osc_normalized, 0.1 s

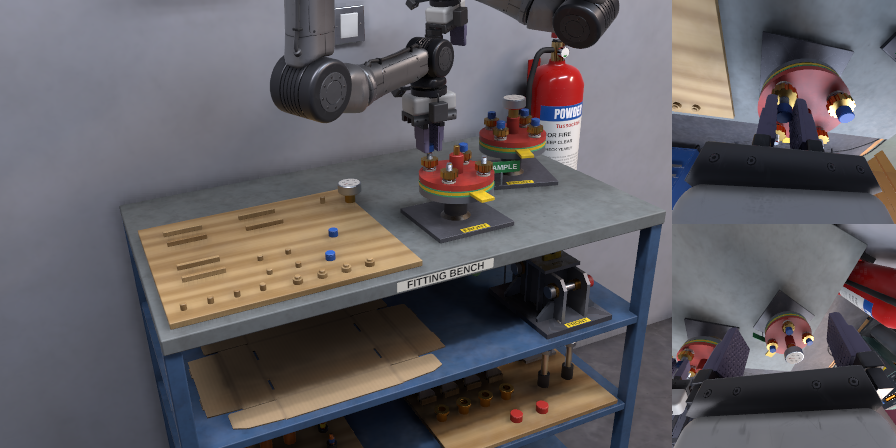R 417 -243 292, 10 -13 -99, 43 -89 16, 94. L 183 -41 160, 0 0 -100, -7 -100 0, 18. Base. Camera -942 685 609, 83 -37 -42, -44 -90 -6

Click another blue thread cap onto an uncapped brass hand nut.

[0.000, 0.000, 0.000, 0.000, 0.000, 0.000, -1.00, 0.000, 0.000, -0.008, 0.000, 0.000, 0.000, 1.00, 0.000, 0.000, 0.000]
